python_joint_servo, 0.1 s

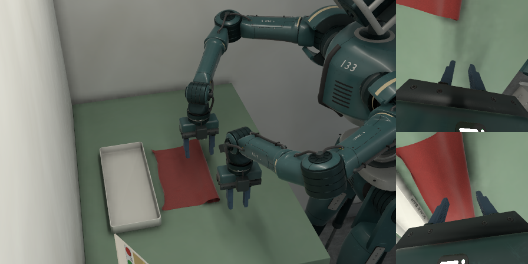R joints 90 32 -106 94 -92 74 -28, 478 -135 70, 1 -1 -100, -100 -1 -1, 64. L joints 88 34 -105 106 83 -74 -17, 424 115 65, 2 -1 -100, -100 0 -2, 32. Torso joints 454. Base. Camera 743 1243 1099, -16 -81 -56, -98 21 -3
right.servo_j([1.567, 0.560, -1.851, 1.639, -1.609, 1.294, -0.490])
right.gripper.move(0.064)
left.servo_j([1.535, 0.597, -1.835, 1.854, 1.445, -1.294, -0.294])
left.gripper.move(0.032)
torso.move(0.454)
base.move(0.000, 0.000, 0.000)

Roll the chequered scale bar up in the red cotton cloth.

right.servo_j([1.565, 0.557, -1.850, 1.657, -1.604, 1.297, -0.468])
left.servo_j([1.537, 0.622, -1.842, 1.887, 1.457, -1.300, -0.291])
torso.move(0.452)
